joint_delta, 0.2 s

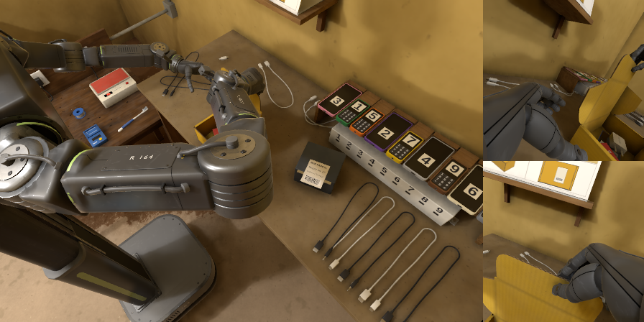R joints 100 49 -118 115 31 -35 110, 556 -101 1092, 15 47 -87, 99 0 17, 0, tips 13 33 105, 18 45 105, 3 45 105, -11 43 102, -24 43 92. L joints 34 40 -52 71 139 -45 -26, 537 119 967, -26 -89 -37, -95 31 -9, 68, tips 13 1 105, 17 -79 105, 3 -79 106, -11 -80 102, -23 -81 90. Torso joints 848. Base. Camera 193 -600 1668, 29 46 -84, 76 -64 -9

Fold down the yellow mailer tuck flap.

R500500500500500499501500t502520491i499491496m500497499r501497499l501499500 L500500500500500500500499t500499500i500500500m500500500r500500500 B500500500
